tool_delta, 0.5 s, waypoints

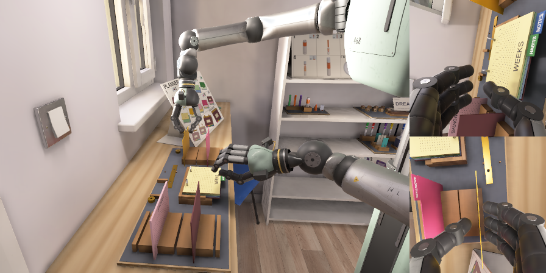R -69 327 859, -3 95 -30, -100 0 8, 16, tips 0 -18 145, 23 16 146, 0 16 147, -23 15 147. L 46 336 588, -86 34 39, 39 92 7, 13, tips 0 16 145, 23 -14 146, 0 -14 146, -23 -14 147. Base. Camera 455, 0 38 92, 100 0 0

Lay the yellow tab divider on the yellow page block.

R496500520500490500491t500506500i500495500m500495500r500493500 L473443509459514479501t500500500i500500500m500500500r500500500 B500500500
